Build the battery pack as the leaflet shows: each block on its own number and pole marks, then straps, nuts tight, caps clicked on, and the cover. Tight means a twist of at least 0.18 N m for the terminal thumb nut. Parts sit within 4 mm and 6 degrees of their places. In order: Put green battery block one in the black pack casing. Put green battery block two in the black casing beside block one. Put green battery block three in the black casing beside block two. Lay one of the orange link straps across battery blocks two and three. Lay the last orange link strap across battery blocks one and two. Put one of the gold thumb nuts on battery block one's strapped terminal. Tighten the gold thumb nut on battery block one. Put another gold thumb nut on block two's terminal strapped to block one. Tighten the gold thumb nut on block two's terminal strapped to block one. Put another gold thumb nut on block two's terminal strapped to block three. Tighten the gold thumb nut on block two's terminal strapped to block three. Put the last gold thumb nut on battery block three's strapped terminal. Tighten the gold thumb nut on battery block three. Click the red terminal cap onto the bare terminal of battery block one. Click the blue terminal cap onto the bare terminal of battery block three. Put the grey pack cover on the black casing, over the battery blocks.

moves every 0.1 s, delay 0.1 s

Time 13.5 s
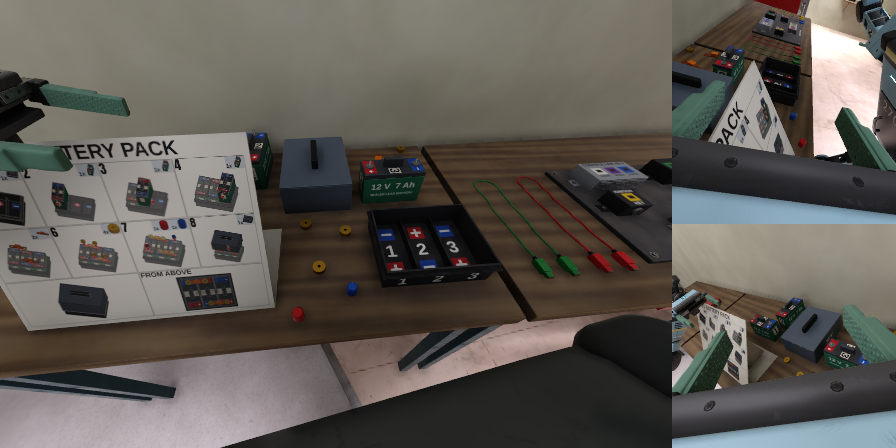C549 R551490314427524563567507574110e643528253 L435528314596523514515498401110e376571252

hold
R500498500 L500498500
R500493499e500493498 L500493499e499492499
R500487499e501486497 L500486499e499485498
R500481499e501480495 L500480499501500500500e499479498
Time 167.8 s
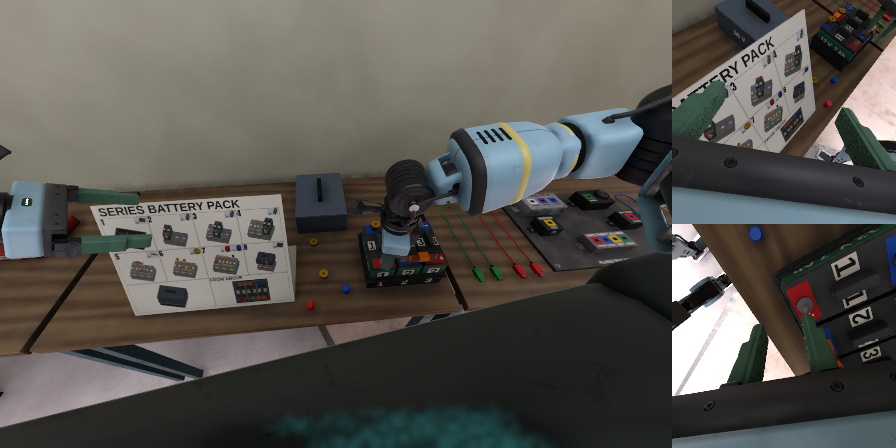C549 R526614326500600500513500599034e598531317 L415572321565558550561500421110e358568225

R470507508500482500519
R471511507500482500500e470504511
R472514507500483500505
R474516507500483500500
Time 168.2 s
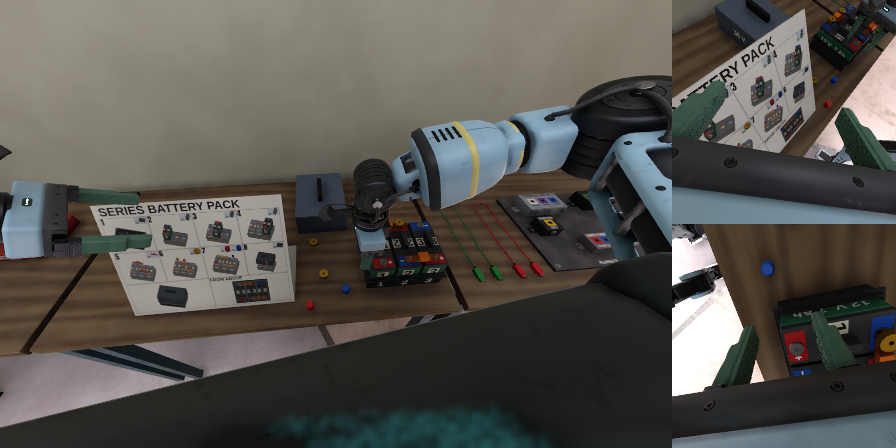C549 R513617329500600500485500599053e584533323 L415572321565558550561500421110e357568225

R476519507500482500500
R477521506501482500500
R478522505501483500500
R479523505500483500500
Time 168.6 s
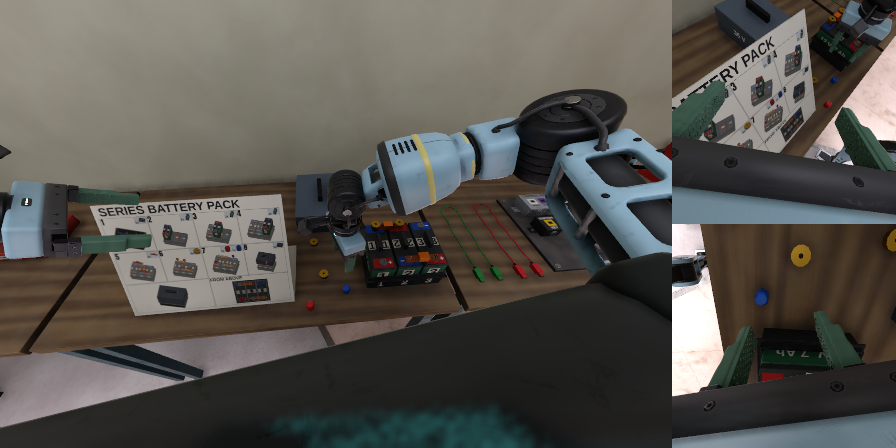C549 R502625332500600500460500591058e572539326 L415572321565558550561500421110e357568225

R480525506500482500500
R481528506500482501500
R483531505500484501500
R489530503500489500500
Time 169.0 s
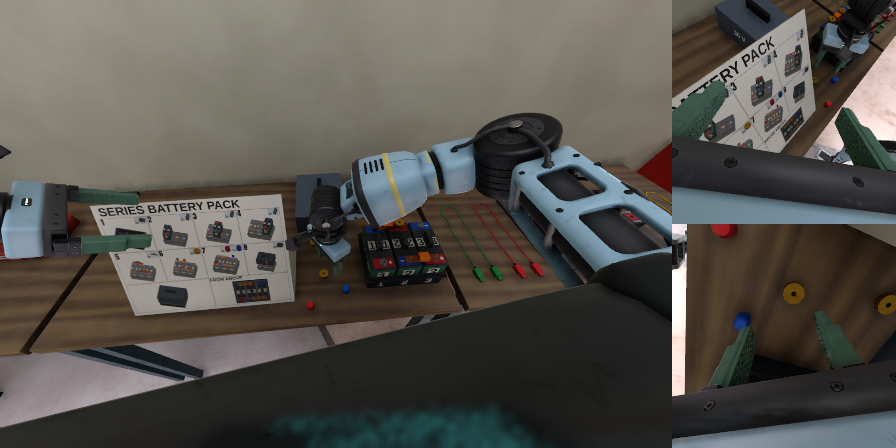C549 R493636334500600500437500577058e562547327 L415572321565558550561500421110e358568225

R494526501501494500500
R498515500
R500505500
Re498497500
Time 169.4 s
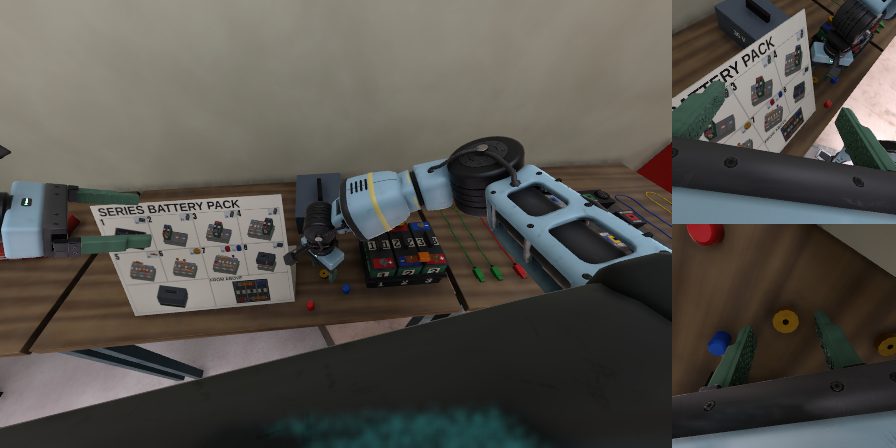C549 R489647335500600500428500570058e556554326 L415572321565558550561500421110e358568225

R500500500
hold
R500501500500500500491
R499503501
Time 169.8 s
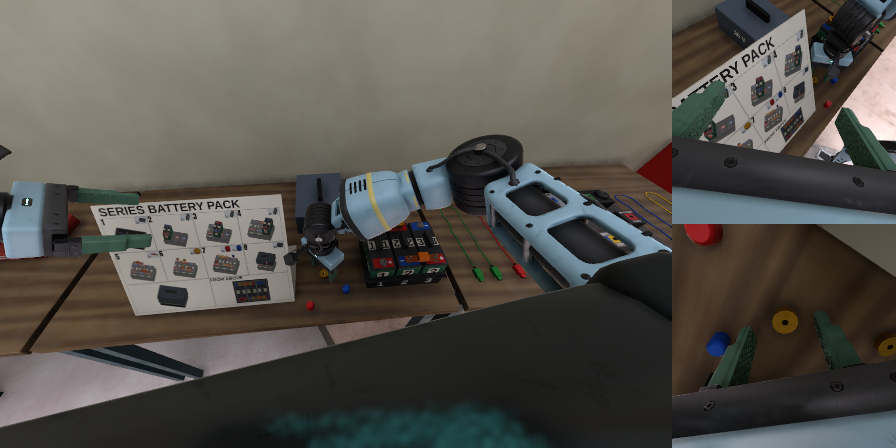C549 R489647335500600500429500570058e556553326 L415572321565558550561500421110e358568225

R499506502499500500488
R499508501
R499507500500500500497
R500506500
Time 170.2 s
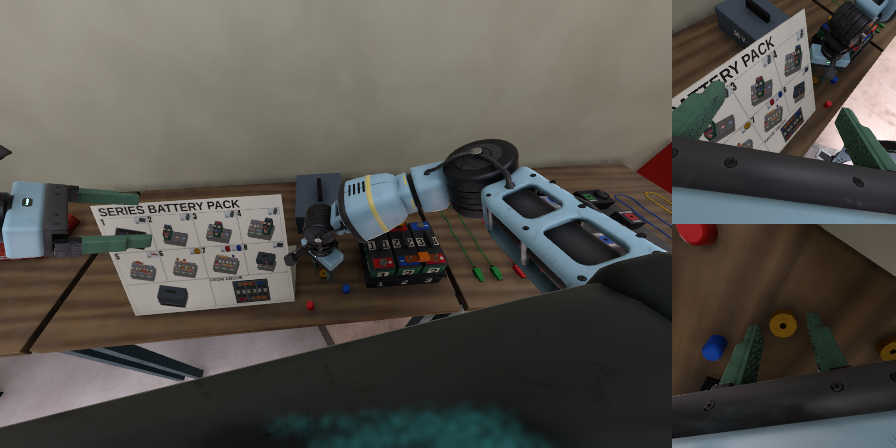C549 R489650336500600499428500570044e555555326 L415572321565558550561500421110e358568225

R500506500500500500460
R500504500
R500502500
R500501500
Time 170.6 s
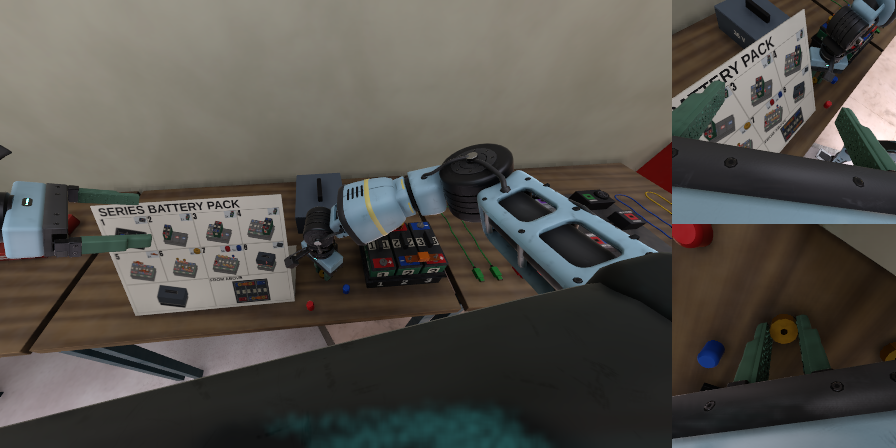C549 R489652336500600500428500570026e554557326 L415572321565558550561500421110e358568225

R500499500
R500493500
R500484500
R500473500
R500468500
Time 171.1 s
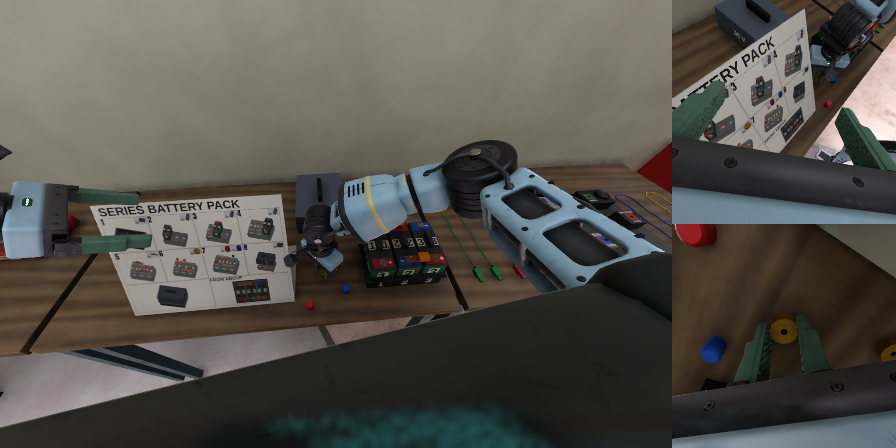C549 R489650335500600500428500570025e555554326 L415572321565558550561500421110e358568225

R500478500
hold
hold
R500500500
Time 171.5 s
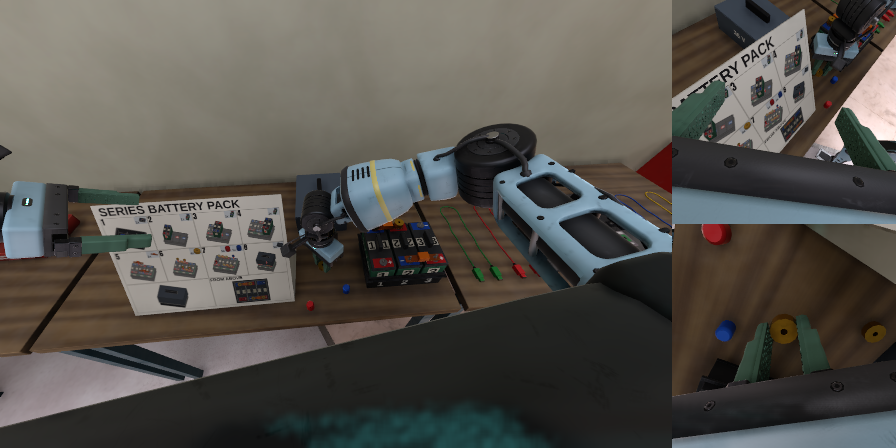C549 R489640336500600500428500570025e557549327 L415572321565558550561500421110e358568225

R502497500
R513484499
R525470499
R532464498
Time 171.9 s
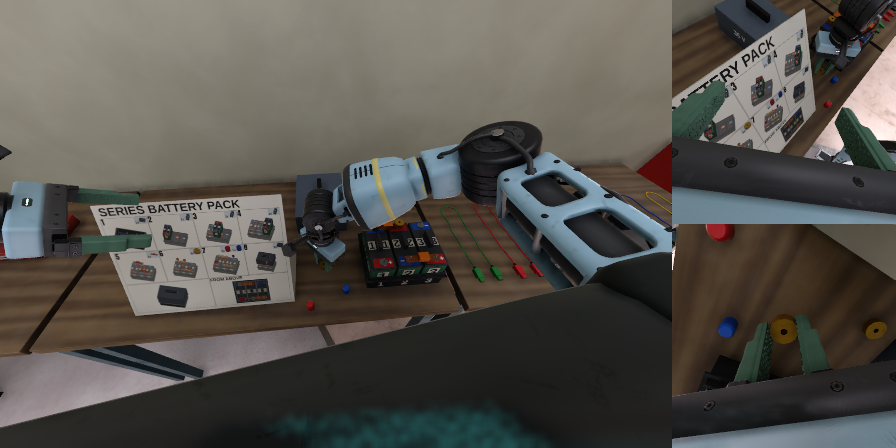C549 R491637335500600500428500570025e560547327 L415572321565557550561500421110e358568225

R535466497500499500500e537473496
R537469498
R539472498
R541476498500499499500
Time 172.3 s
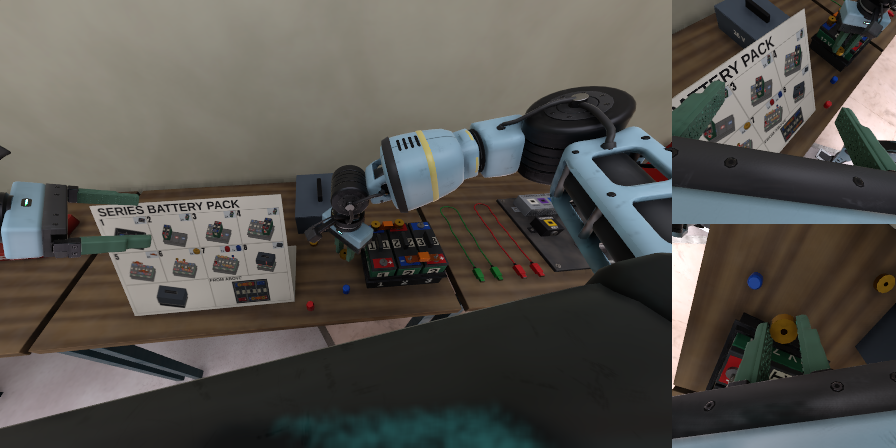C549 R506622334499600500428499569025e577536325 L415572320565558550561500421110e358568224

R544481497
R547488497
R548494497499499500500e543496478
R547502498
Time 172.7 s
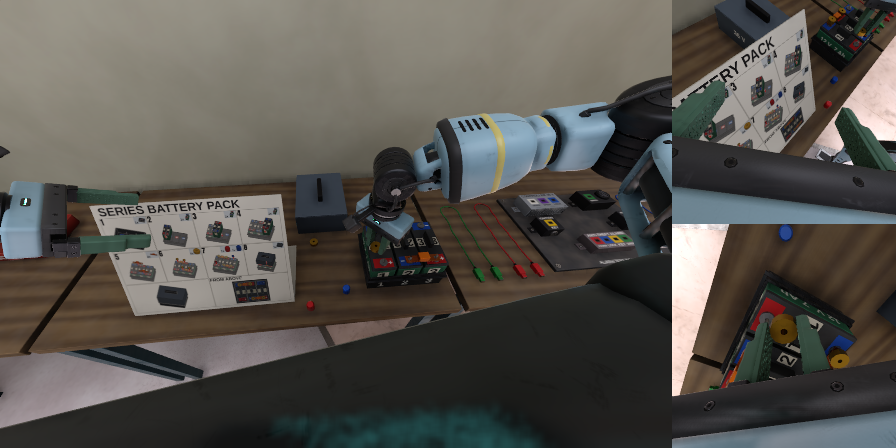C549 R525613333500600501427499569025e596531318 L415571320565557550561500421110e358568224

R543509498
R535513498
R525511499500499499500
R513506499
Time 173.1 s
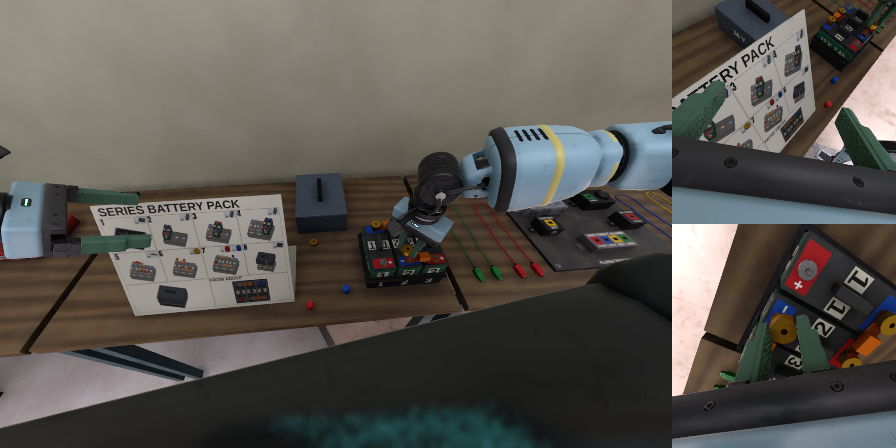C549 R543616332499600500427500568025e612534308 L415572320565557550561500421110e357568224

R504502500
hold
hold
R500504502
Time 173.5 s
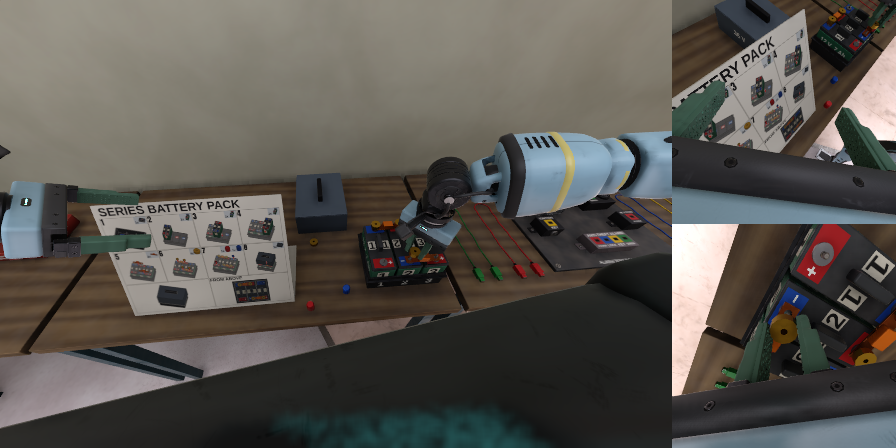C549 R547618332500600500426500567025e614535306 L415572320565558550561500421110e358568225

R500509504
R500509503
R499506501
R499504500
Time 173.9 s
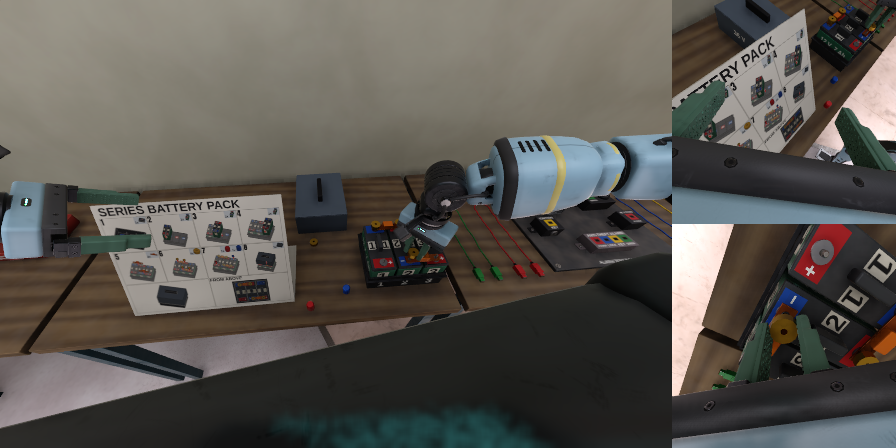C549 R547620333500600499426500567025e614536307 L415572320565558550561500421110e358568224

R500504500
R501503501
R501502501
R501502501
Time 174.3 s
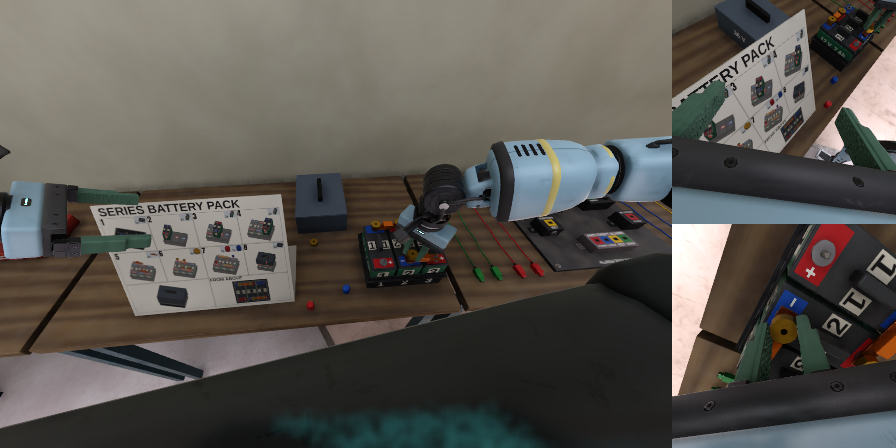C549 R547622333500600500426500567025e613537308 L415571320565558550561500421110e358568225

R501502501
R501502501501501500500
R500503500
hold
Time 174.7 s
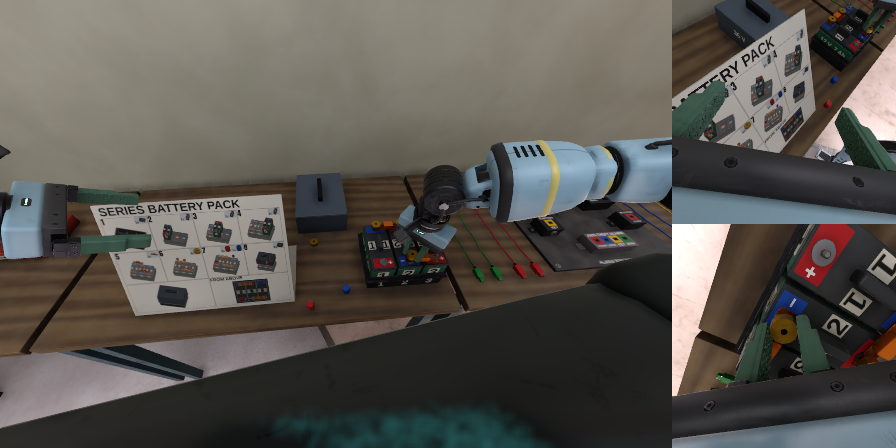C549 R547623333500600500426500568025e614537308 L415572320565557550561500421110e358568225

hold
R500503500500507500500e498498501
R500504500500515500500
R500505500500518501500
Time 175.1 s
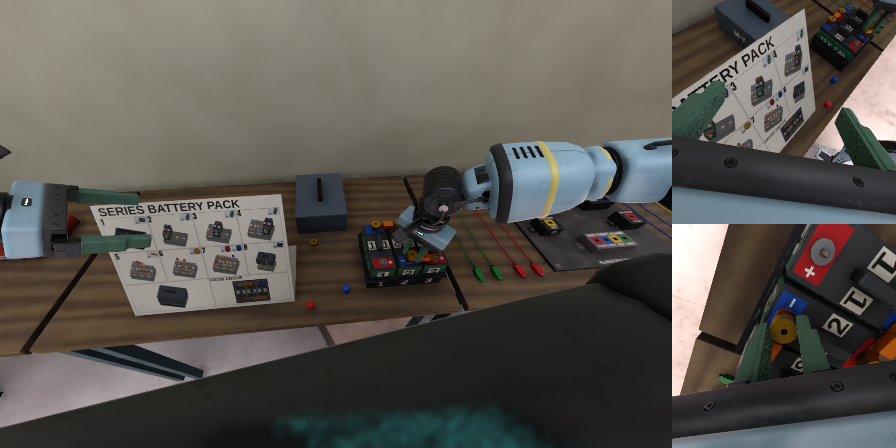C549 R547623333500600500427500569025e613537308 L415572321565558550561500421110e358568225

R500506500500521501500
R501504500500534500500
R501504500500548500500e500502501
R501504501500555501500e500502500
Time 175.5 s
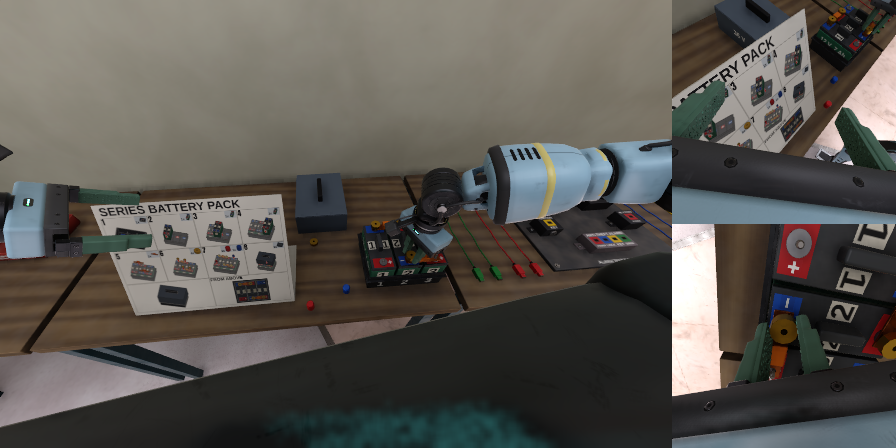C549 R547624334500600500459500591025e613538308 L415572321565557550561500421110e358568225

R501504500500556501500e500503500
R501504500500556501500e500503500
R501504500500551500510
R500505500500525500509
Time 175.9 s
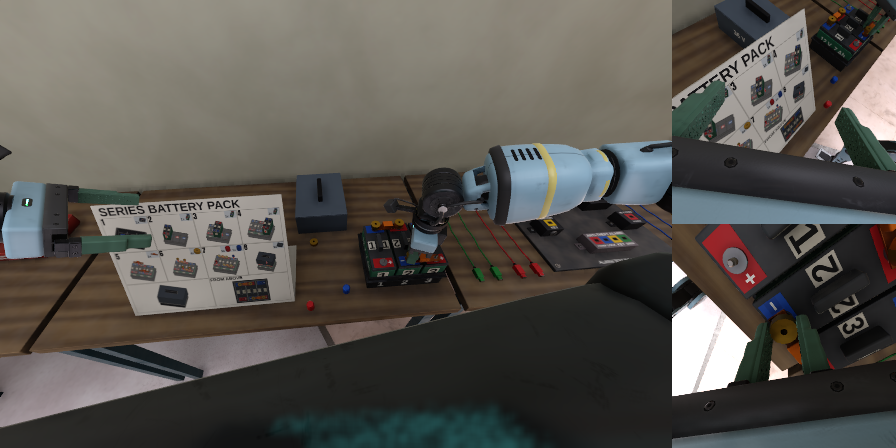C549 R547624333499600500540500592025e613538308 L415572321565558550561500421110e358568225

R499503501500495500500
R499500500500472500500
R500500500500458500500
R500500500500453499500e499496501
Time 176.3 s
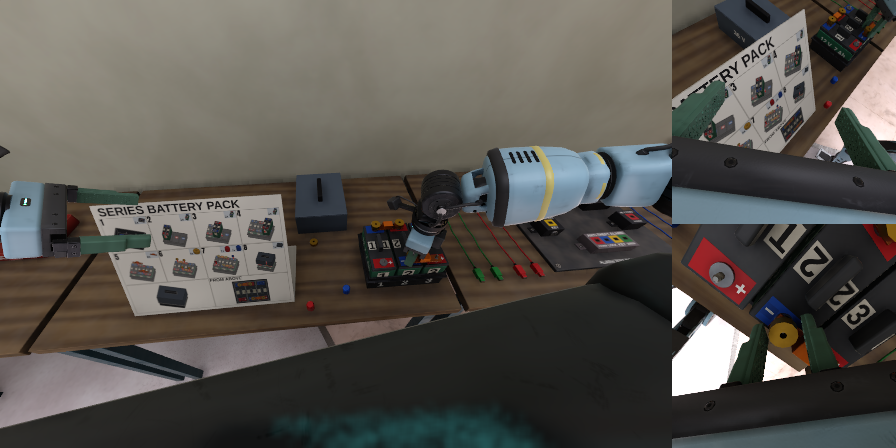C549 R547625333500600500542500591034e613539308 L415571320565558550561500421110e357568224

R500500500501452499500
R499500500500452500500
R500500500500452500500e499497500
R500500500500452499500
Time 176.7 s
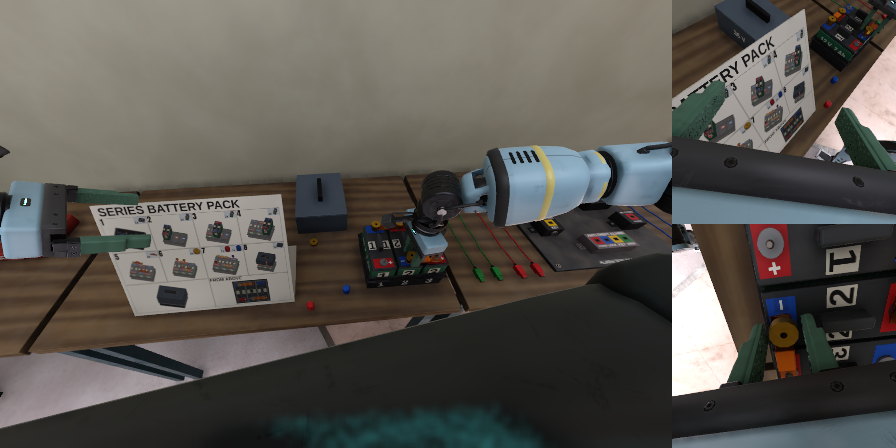C549 R547625333500600500473500596034e613538308 L415571320565558550561500421110e358568224

R500500500500459499482
R500501500500495500500
R501500500500533501500e501500499
R500500500500550501500
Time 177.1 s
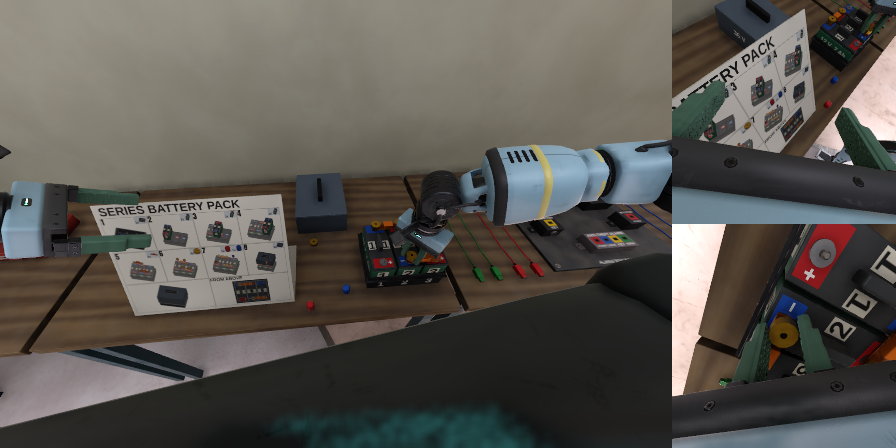C549 R547625333500600500433500574027e613538308 L415572321565558550561500421110e358568225

R500500500500554500500
R500500500500554501500e501502499
R500500500500554501500
R500500500500554501500
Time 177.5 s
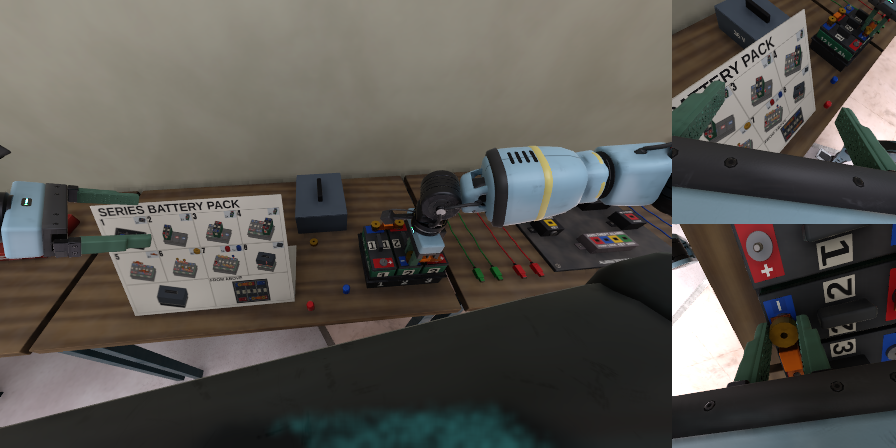C549 R547625333500600500504500600026e613539308 L415572321565558550561500421110e358568225

R500500500500546501510
R500500500500509500508e500498500
R500500500500469500500
R500499500500450500500
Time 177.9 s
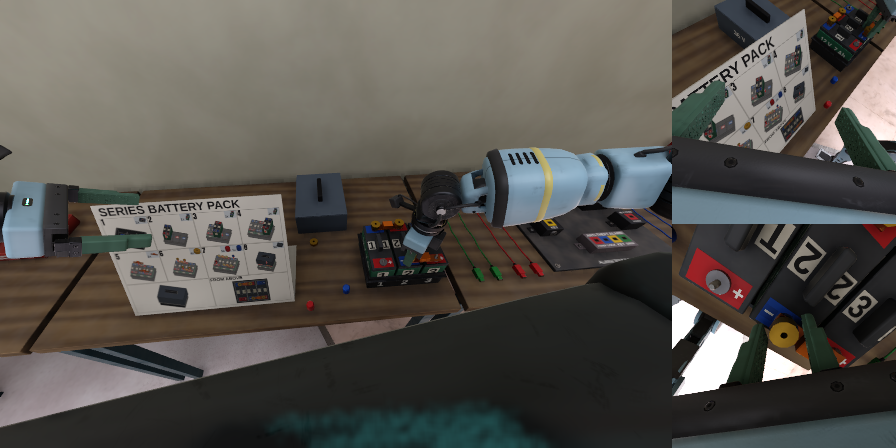C549 R547626333500600500554500584035e613540308 L415572321565558550561500421110e357568225

R500500500500446499500e499497501
R500500500500446499500
R500500500500446499500
R500500500500446500500e498496501
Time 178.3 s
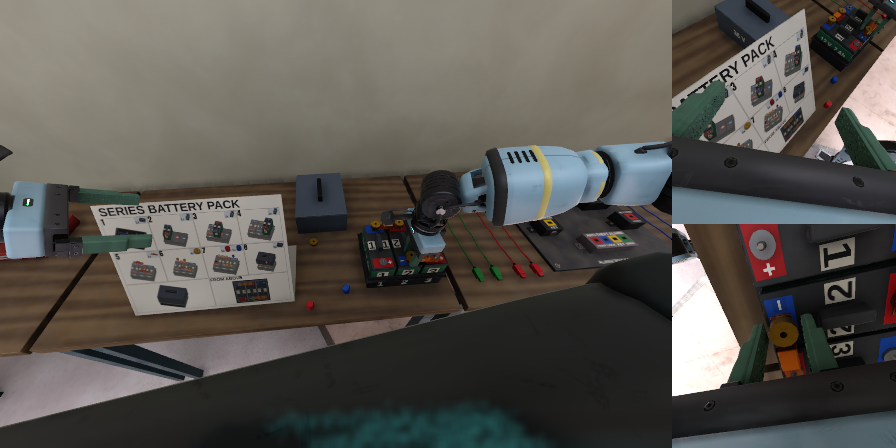C549 R547625333500600500480500598034e613539308 L415572321565558550561500421110e358568225

R500500500500454500483
R500500500500491500500
R500500500500531500500
R500500500500550500500e500501500
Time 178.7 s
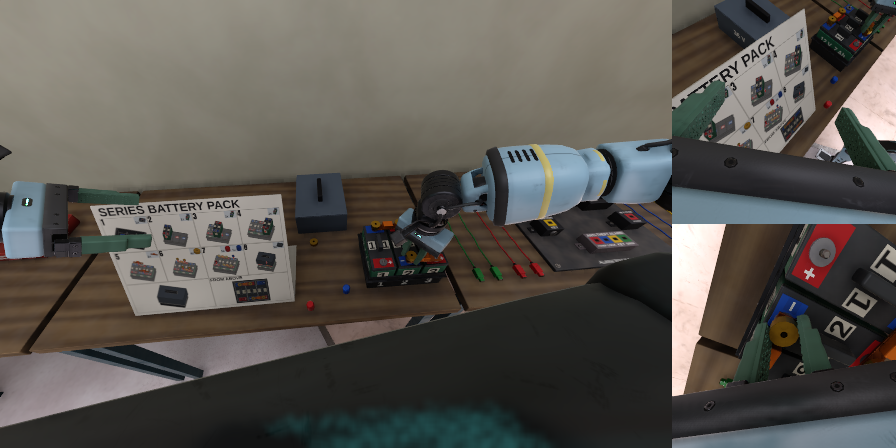C549 R547625333500600500433500574026e613538308 L415572321565558550561500421110e358568225

R500500500500554501500
R500500500500555501500
R500500500500554501500e500502500
R500500500500554501500
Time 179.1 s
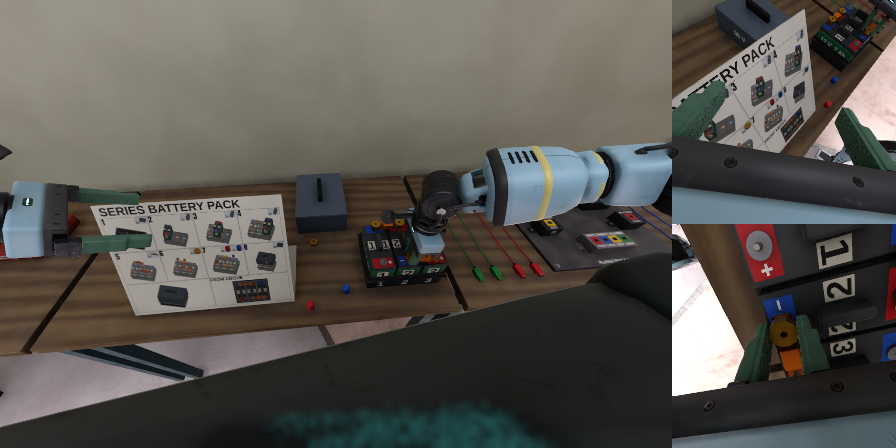C549 R547626333500600500494500600026e613539308 L415572321565558550561500421110e358568225

R500500500500547500510
R500500500500509500509
R500500500500468500500e498497501
R500500500500449499500
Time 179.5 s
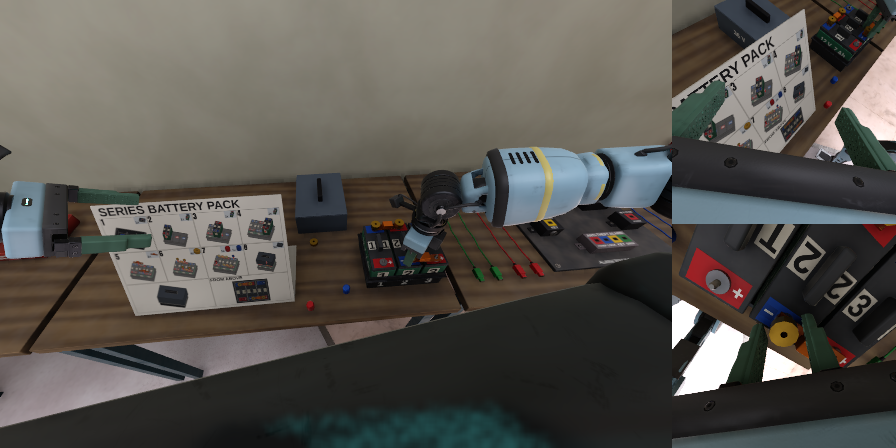C549 R547625333500600500555500584035e613540308 L415572321565558550561500421110e358568225

R499500501500446499500
R500501500500446500500e498497501
R500500500500446500500
R500499500500446500500
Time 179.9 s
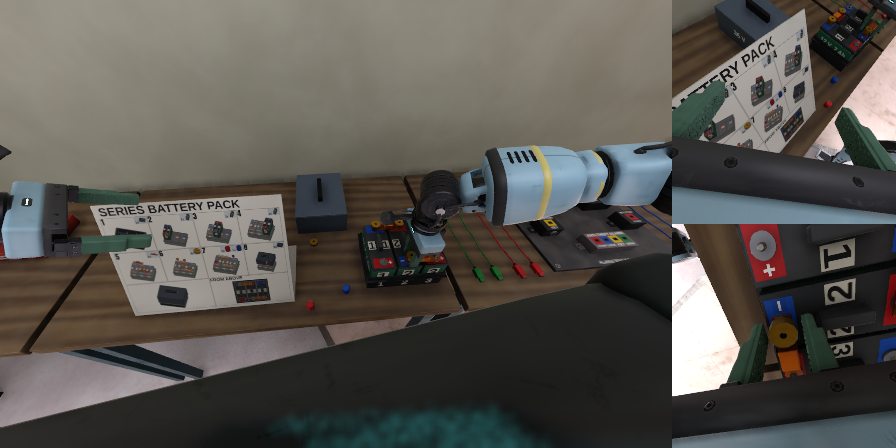C549 R547626333500600500480500598035e613538308 L415572321565558550561500421110e358568225

R500500500500454499482
R500500500500492500500e499498500
R500500500500531500500
R500500500500550500500
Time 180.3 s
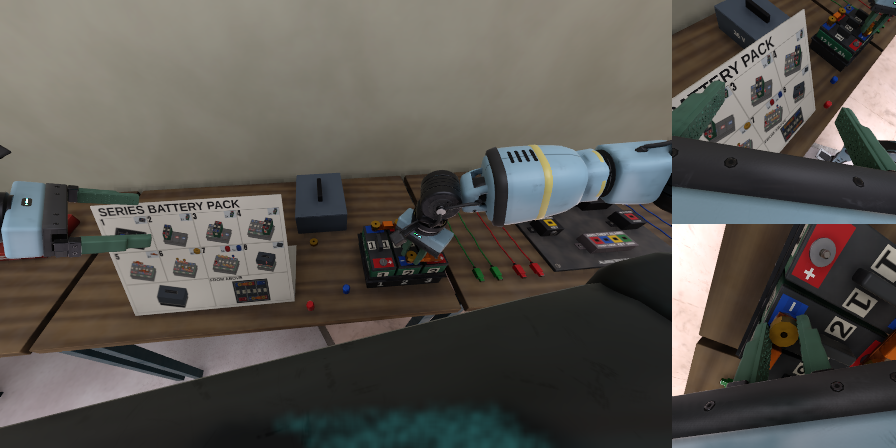C549 R547625333500600500433500575026e612538309 L415572321565558550561500421110e357568225

R500500500500554501500e501502500
R500500500500554501500
R500500500500554501500
R500500500500554501500
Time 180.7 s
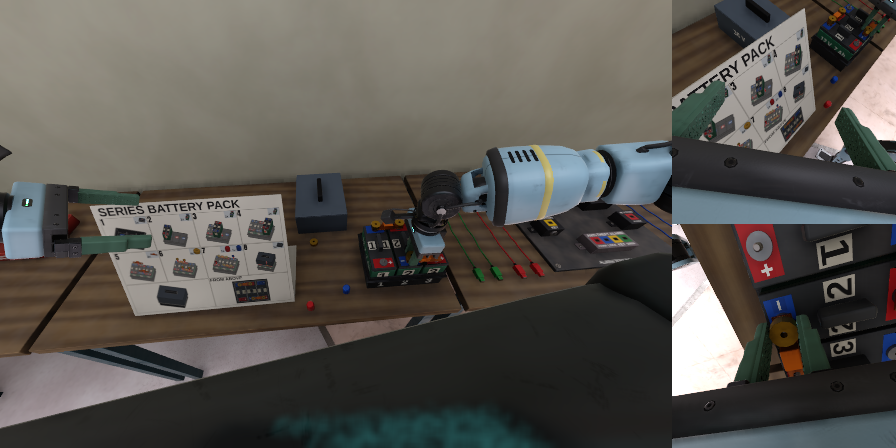C549 R547625333500600500505500600026e613538308 L415572320565558550561500421110e358568224

R500500500500547501510e499500500
R500500500500509500508
R499500500500468500500
R500501500500450499500
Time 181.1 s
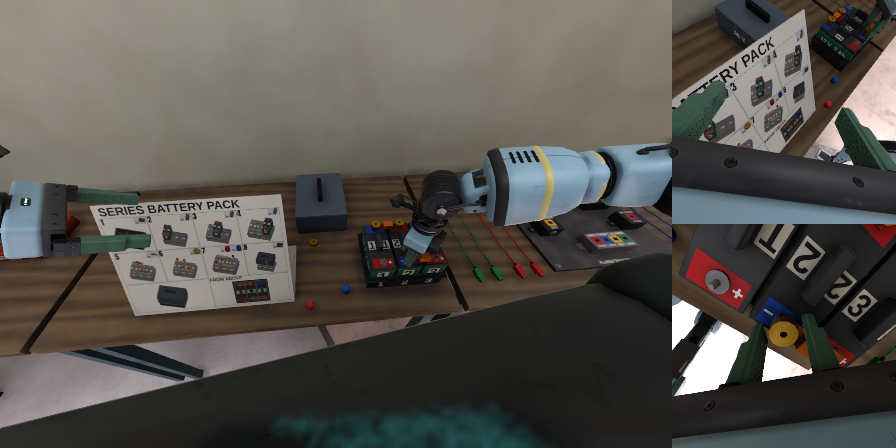C549 R547625333500600500555500584034e613539308 L415571320565558550561500421110e357568225

R500500500500446499500e500497500
R500500500500446500500
R500500500500446500500e499496500
R500501500500446499500
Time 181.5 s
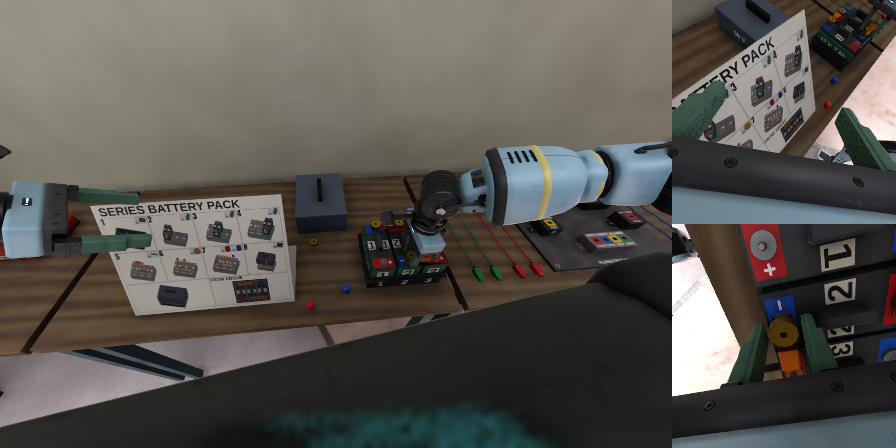C549 R547625334500600500480500598034e613539308 L415572321565557550561500421110e358568225

R500499501500453499483
R500500500500491500500
R500500500500532501500e501499500
R500500500500551501500
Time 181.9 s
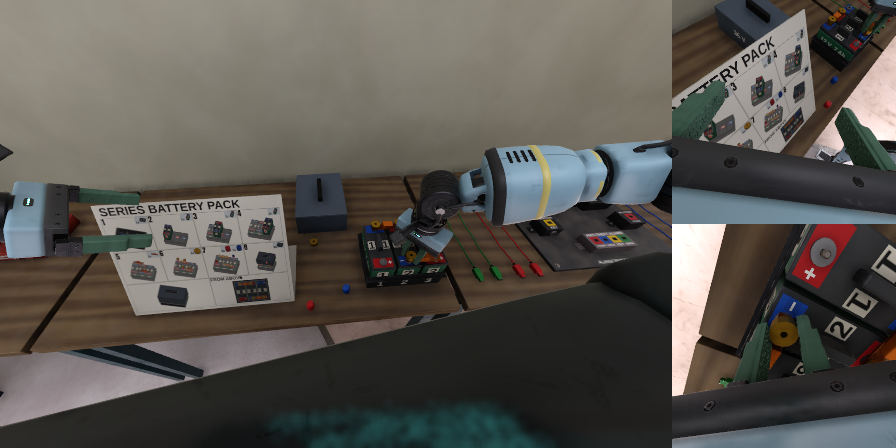C549 R547626334500600500433500574026e612538309 L415572321565558550561500421110e358568225

R500500500500550501500
R500500500500532500500
hold
hold
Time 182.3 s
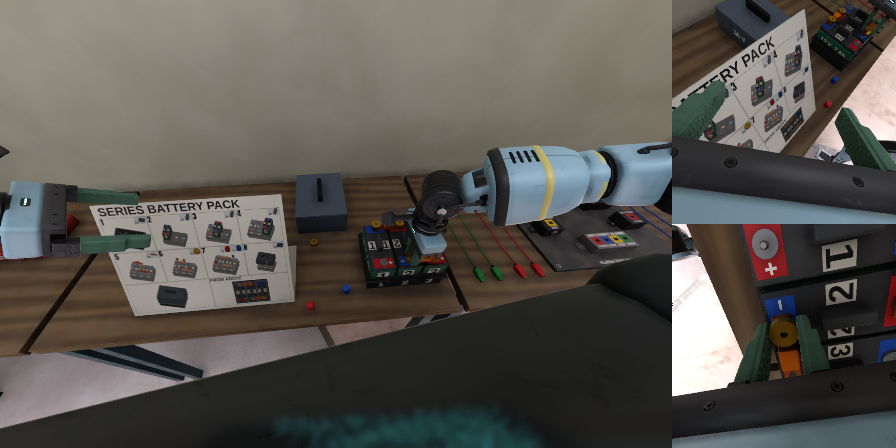C549 R547625333500600500488500599026e613539308 L415571320565558550561500421110e358568224

hold
R500500500500523501500e500499499
R500500500500545501500
R500500500500553500500
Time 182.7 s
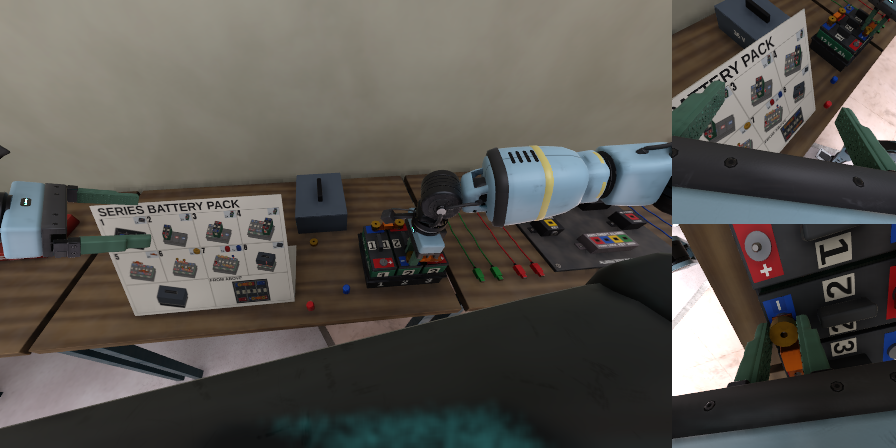C549 R547625333500600500505500600026e613539308 L415572321565558550561500421110e358568225

R500500500500546500510
R500500500501509500509e500498500
R500500500500469500500
R499499500500450499500
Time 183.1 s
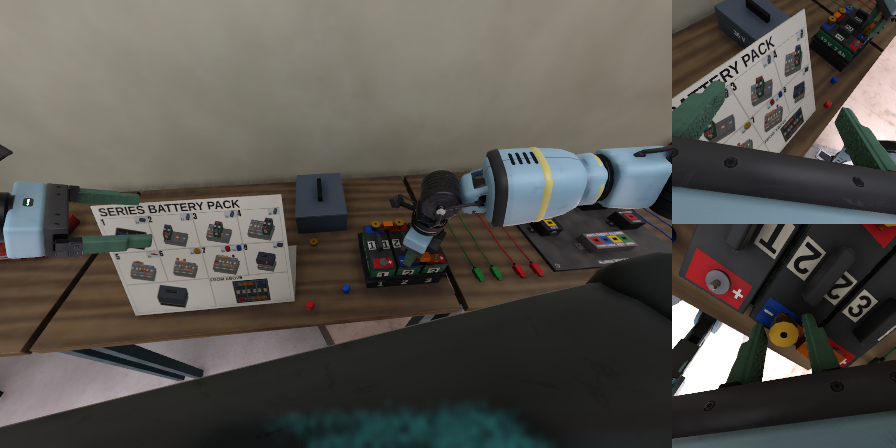C549 R547626333500600500554500584036e613540308 L415572321565558550561500421110e358568225

R500500500500446499500e499497501
R500500500500445500500
R500500500500446500500
R500500500500446499500e498496501
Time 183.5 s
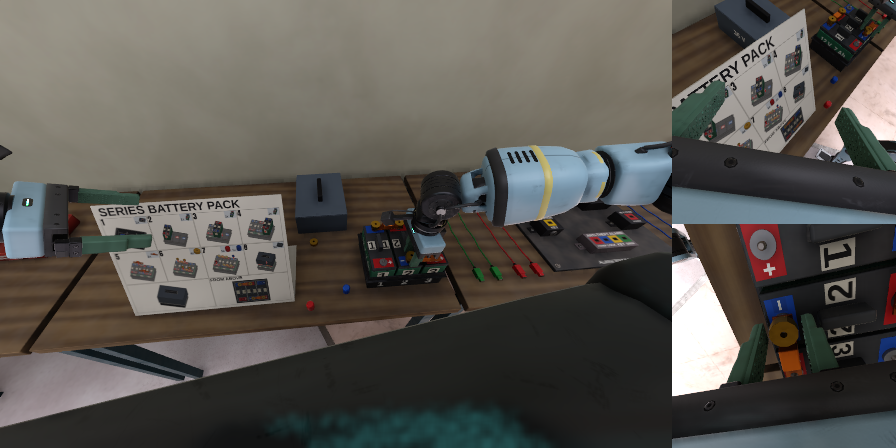C549 R547626333500600500490500599035e613538308 L415572321565558550561500421110e358568225

R500500500500454499482
R500500500500492500500
R500501500500532501500
R500500500500550501500e501501500
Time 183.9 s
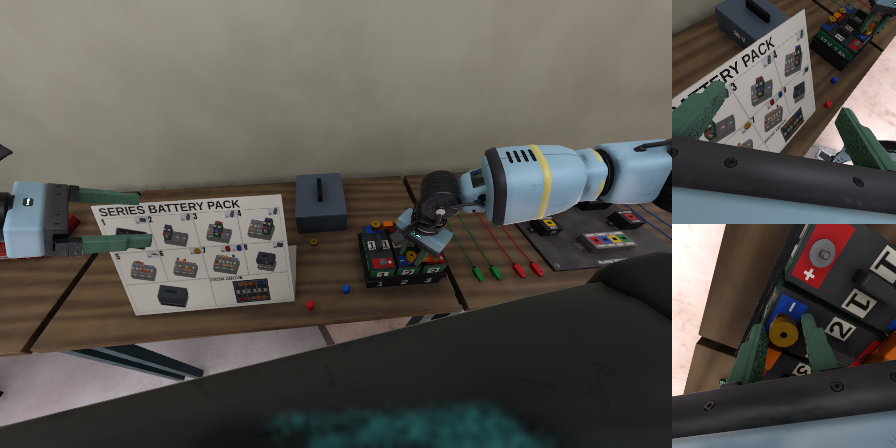C549 R547626333500600500433500574035e612538309 L415572321565558550561500421110e358568225

R500500500500553500500
R500499500500554500500
R500499500500554501500e501501499
R500499500500554501500
